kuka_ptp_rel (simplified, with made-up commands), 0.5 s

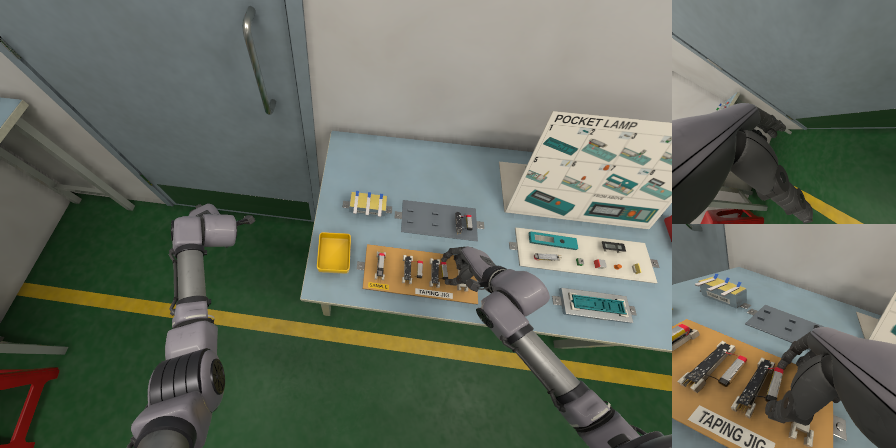R joints -30 32 112 20 -41 47, 346 -378 848, 9 35 -93, 91 -40 -7, 30, tips 15 15 125, 23 75 126, 5 44 66, -12 42 59, -28 39 53. L joints 33 -1 52 150 50 -150, 663 219 833, 3 20 -98, -93 -34 -10, 96, tips 15 12 123, 26 -105 124, 5 -106 125, -16 -106 122, -40 -102 103. Torso joints 554. Base. Camera 218 -17 1644, 40 -12 -91, -29 -96 0

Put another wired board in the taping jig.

R: PTP_REL {A1 0.54, A2 -0.39, A3 -0.39, A4 0.18, A5 -0.44, A6 -2.56}
R: GRIP(14.5)
L: PTP_REL {A1 -0.05, A2 0.01, A3 0.06, A4 0.02, A5 0.02, A6 -0.02}
